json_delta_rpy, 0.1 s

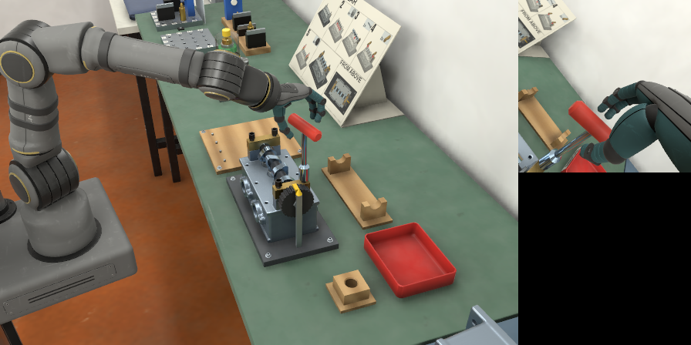R 500 -217 266, 30 2 -95, 95 5 30, 46, tips 12 10 104, 20 68 105, 6 69 105. Base. Camera 54 -957 784, 35 73 -59, 89 -46 -4

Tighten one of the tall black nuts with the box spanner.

{"arm": {"position": {"x": 3.7, "y": 13.7, "z": 0.2}, "rotation": {"roll": 0.3, "pitch": -0.3, "yaw": -0.1}, "grip": 0.57}}
